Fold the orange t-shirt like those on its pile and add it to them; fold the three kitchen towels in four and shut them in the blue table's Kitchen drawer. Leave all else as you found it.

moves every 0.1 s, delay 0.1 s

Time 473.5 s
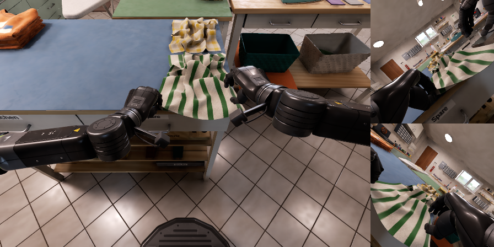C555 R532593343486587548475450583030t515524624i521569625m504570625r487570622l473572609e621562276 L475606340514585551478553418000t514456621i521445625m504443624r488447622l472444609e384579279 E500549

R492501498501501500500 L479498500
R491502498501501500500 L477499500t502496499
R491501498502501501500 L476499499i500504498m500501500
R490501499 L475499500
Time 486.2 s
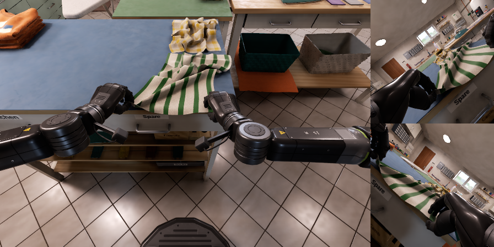C555 R518611340487585552479447582013t515535623i521562625m504564625r487560622l472562609e609576285 L455605342514585551478553418000t514456622i521445625m504444624r488448622l473446609e371570264 E500549

R500498497t500505498i500496499m500497499
R500497497t501510497i500494498m500497499
R500497497
R500498497
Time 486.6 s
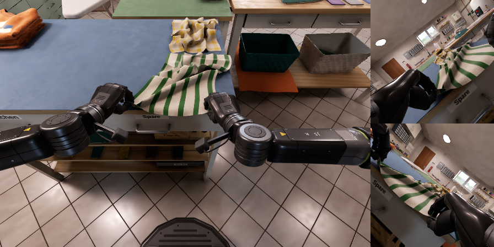C555 R518611339487585552479447582003t516541621i521558624m504561624r487558622l472560609e609576285 L455605342514585551478553418000t514456622i521445625m504444624r488448622l473446609e371570264 E500549

R500498497r500499500
Rm500499500
Rl500499500
Rt500503500i499498500
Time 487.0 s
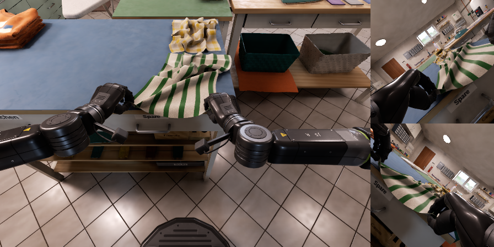C555 R518610339487585552479447582001t516542621i521557624m504560624r487557622l472560609e609576285 L455605342514585551478553418000t514456622i521445625m504444624r488448622l473446609e371570263 E500549

R501499499
Ri500497500m500499500r500499500
Rt500504499i500496499m500498500r500498500l500499500
Rl500498500
Ri500495499m500498500r500498500
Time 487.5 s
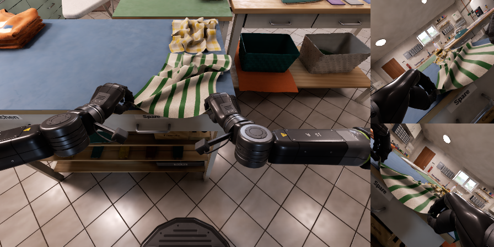C555 R518610339487585552479447582000t516543622i521557625m504558624r487555622l472557609e609576285 L455605342514585551478553418000t514456622i521445625m504444624r488448622l473446609e371570264 E500549

Rt500505499
Rm500498499l500499500
Rt501506498i500495498m500498499r500499500l500499500
Rt501506498i499494498m500497500r500498500l500498500
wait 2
Rt501507498i500493498
Rl501499500
R500498500m501498499r500499500 L500498499
R501490503t501508497e501491503 L500493501
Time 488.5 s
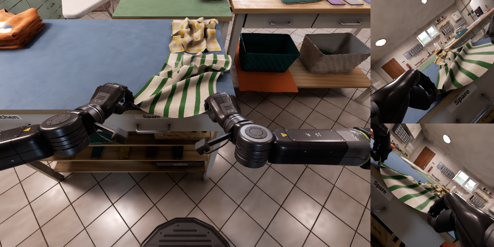C555 R518610339487585552478447582000t516543623i521557625m504556625r487552622l473554609e609576285 L455605342514585551478553418000t514456622i521445625m504444624r488448622l473446609e371570264 E500549

R502482507l500499500e501485505 L500486503
R503476509m500498499 L500482505
R503476509 L501481506500499500500
R503475510500501500500 L501481506
